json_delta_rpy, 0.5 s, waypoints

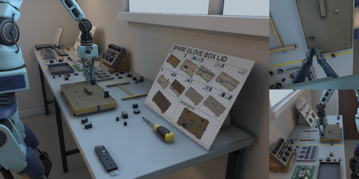R 408 108 55, 0 0 -100, -100 -5 0, 13. Base. Camera 87 -1110 422, 41 85 -33, 90 -44 -1

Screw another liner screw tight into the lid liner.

{"arm": {"position": {"x": 0.8, "y": -0.4, "z": -1.1}, "rotation": {"roll": 0.0, "pitch": 0.0, "yaw": 0.3}, "grip": 0.00}}
